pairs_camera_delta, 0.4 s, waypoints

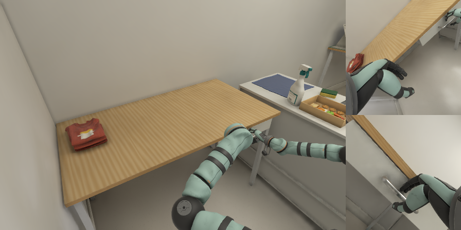R 478 139 1245, -29 31 91, -38 -91 18, 36, tips 13 17 105, 18 62 105, 3 70 106. L 214 191 826, 20 87 44, 48 31 -82, 33, tips 13 -17 104, 18 -62 106, 4 -62 105. Base. Camera 1523, -4 -84 -55

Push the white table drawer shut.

R: position x=+1 y=-5 z=-5 rotation rx=-0.3 ry=+0.0 rz=-0.3 grip=+1 thumb thumb_x=+0 thumb_y=+0 thumb_z=+0 index index_x=+0 index_y=+0 index_z=+0 middle middle_x=+1 middle_y=+0 middle_z=+0 | L: position x=-1 y=+0 z=+1 rotation rx=-0.1 ry=+0.0 rz=+0.0 grip=-1 thumb thumb_x=+0 thumb_y=+0 thumb_z=+0 index index_x=+0 index_y=-1 index_z=+0 middle middle_x=+0 middle_y=+0 middle_z=+0 | base forward=+0 left=+0 turn_left=+0.0
